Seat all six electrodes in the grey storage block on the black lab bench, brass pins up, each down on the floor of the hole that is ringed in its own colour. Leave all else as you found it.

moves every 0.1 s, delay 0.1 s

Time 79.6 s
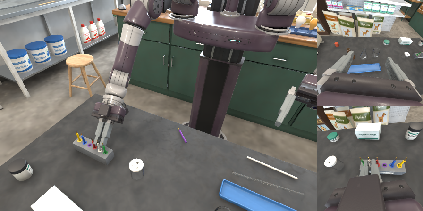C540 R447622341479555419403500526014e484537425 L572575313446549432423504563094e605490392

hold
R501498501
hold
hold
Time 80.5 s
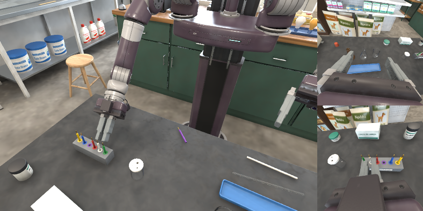C540 R448618345478556420404500527012e486531427 L571575313446549432423504563094e605490392

R513491513504516490500
R513492511504517489500
R514492511504517490500
R516492511504516490500
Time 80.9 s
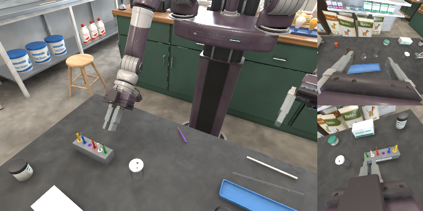C540 R454614351470563428412511546012e492522428 L572575313446549432423504563094e605490392

R518494511503516490500
R518495511503517490500
R518495510502518490500
R519496509502517490503
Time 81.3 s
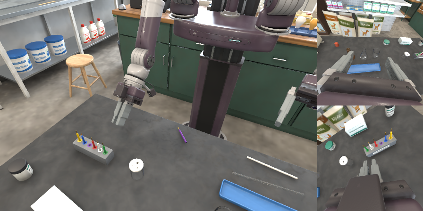C540 R461611355464571439428520566012e499515428 L572575313446549432423504563094e605490392

R520497509502517490500
R521497509501517490500
R522498509500517490500
R522499508500517490500
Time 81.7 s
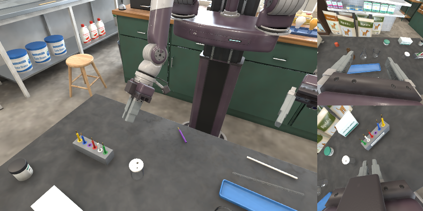C540 R469610358461577450450528582015e504508424 L572575313446549432423504563094e605490392

R522500507499517490500
R522500507499517490504
R522501507498517490500
R522501506498517489504
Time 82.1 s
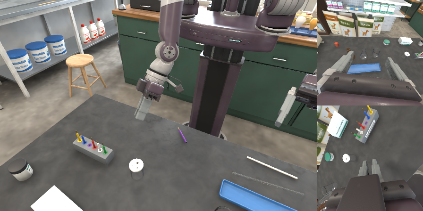C540 R478610361461582458476534591016e509503420 L572575313446549432423504563094e605490392

R523502506497516489500
R522503505497516489500
R522503505496515489500
R521504505496515488503
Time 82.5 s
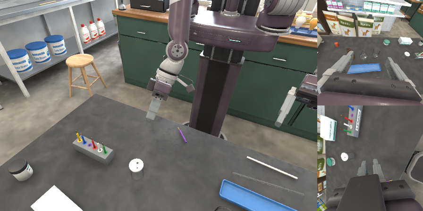C540 R488611363465587464504540592020e514502419 L572575313446549432423504563094e605490392

R521504504496515488500
R521505504496515488500
R520505504495514487500
R519505503494514487503
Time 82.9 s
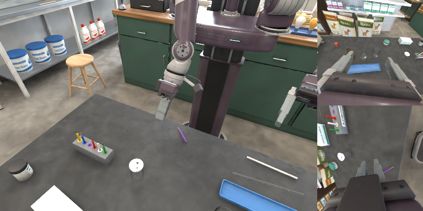C540 R497613364473590466531542585023e517502419 L572575313446549432423504563094e605490392

R518506503494513487500
R517507504494513487500
R516507503494513486500
R515507502494512486500
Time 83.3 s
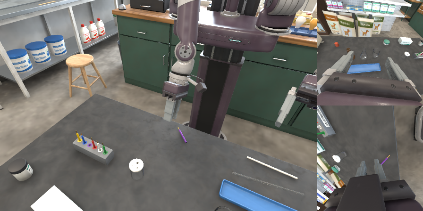C540 R505616365483591462555540573026e518504423 L572575313446549432423504563094e605490392

R514507502494512485500
R512507502494511485500
R511507502494511485500
R510507502494511485500
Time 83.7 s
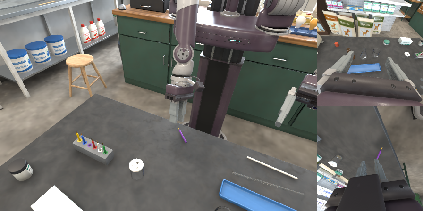C540 R511619366495590457574532559026e518510428 L572575313446549432423504563094e605490392

R509507502494510485500
R507508502495510484500e494514507
R505508501495510483500e492511501
R504508501495510484500e491510497
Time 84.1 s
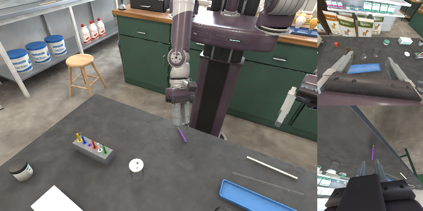C540 R515623366508586450588517544026e516516434 L572575313446549432423504563094e605490392

R502506501495508487500e492507496
R501502501496506490500
R500502502
R500502502
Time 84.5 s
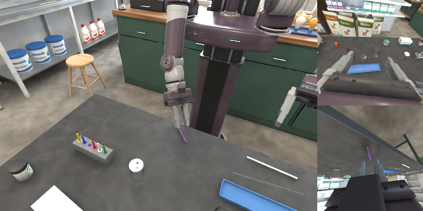C540 R516626366518580443595502532026e512519432 L572575313446549432423504563094e605490392

R500501501e498501495
Re498499494
hold
hold
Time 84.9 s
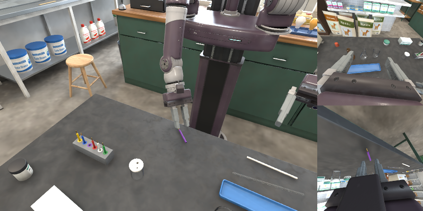C540 R516626366519580443595500532026e512519431 L572575313446549431423504563094e605489391

hold
hold
R499506501
R498512501
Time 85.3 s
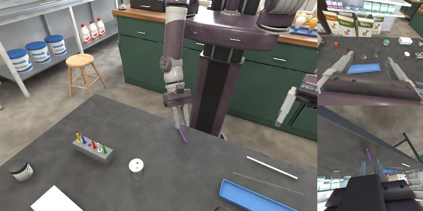C540 R516627366519580443595500532026e512519431 L572575313446549432423504563094e605489391

R498513502500501499500
R499510501
R500507501
R500505501
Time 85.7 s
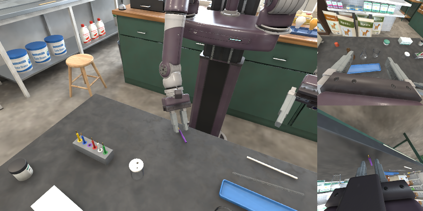C540 R516632366519580443595499531026e511524430 L572575313446549432423504563094e605489391

R500503502
R500502502
R500501501500500500474
hold
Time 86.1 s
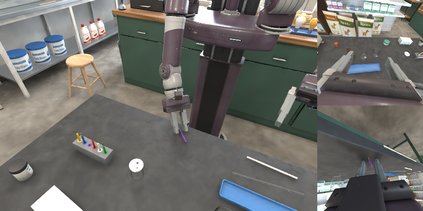C540 R516633366519580443595500531026e511526430 L572575313446549432423504563094e605489391

hold
hold
hold
R501501501503500501500
R500501501505500502500
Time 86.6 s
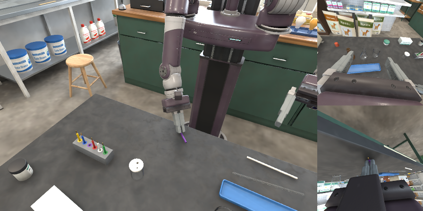C540 R516633366519580443595500531005e511526430 L572575313446549432423504563094e605489391

R500501501
hold
R500501501501500500500
hold
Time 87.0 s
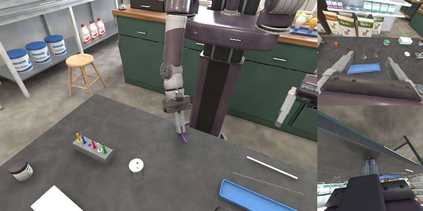C540 R516633366517582446595500531005e512525428 L572575313446549432423504563094e605489391

hold
R500494501
R500487501
R498481500500498502500
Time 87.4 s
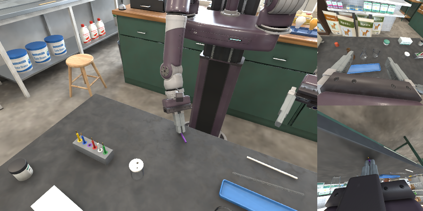C540 R516633366517583447595500531005e512524428 L572575313446549432423504563094e605489391

R496479501501495505500
R493480500502491509500
R491482499502488512500
R488484498503487514500
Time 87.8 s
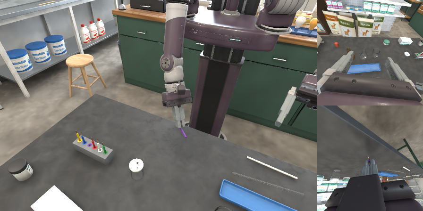C540 R514625366515585449592506537005e512516428 L572575313446549432423504563094e605489391

R485485498503487515500
R483486498503487515500
R481486498503487515500
R479487497503487514500
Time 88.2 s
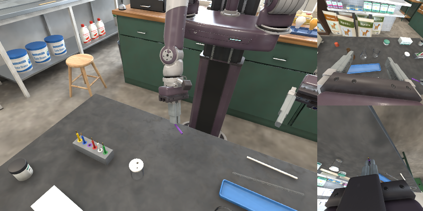C540 R508619364506589454580523555005e512509427 L572575313446549432423504563094e605489391

R477488496502487514500
R475489496502487515500
R474489496503487515500
R474490497503487514500
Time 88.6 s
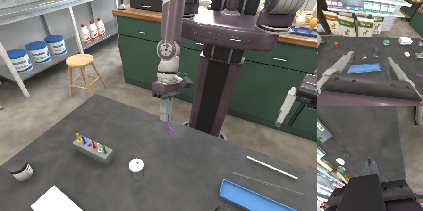C540 R498614362495590457562536570005e510503424 L572575313446549432423504563094e605489391

R473491496503487514500
R471491495502487515500
R471492495502487515500
R470492494502487515500
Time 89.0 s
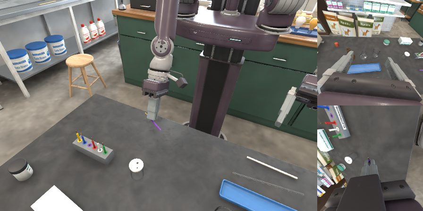C540 R487610360484590459539544581005e506500420 L572575313446549432423504563094e605489391

R470493495503487514500
R470494494502487515500
R470495494502488515500
R470495494502487515500
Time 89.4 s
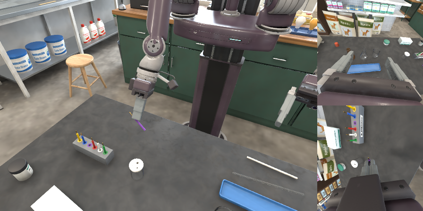C540 R474608357473587458513546588005e502500419 L572575313446549432423504563094e605489391

R471496495502487514500
R472498495502487514500
R472498494502487515500
R473498494502487515500
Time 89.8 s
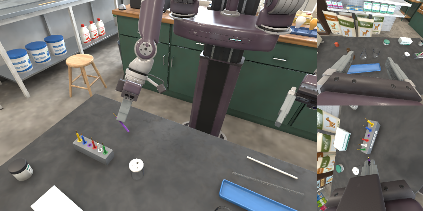C540 R462606354464582455486543589005e498504419 L572575313446549432423504563094e605489391

R474500494502487515500
R475501494502487514500
R477502495502487514500
R479502495502487515500
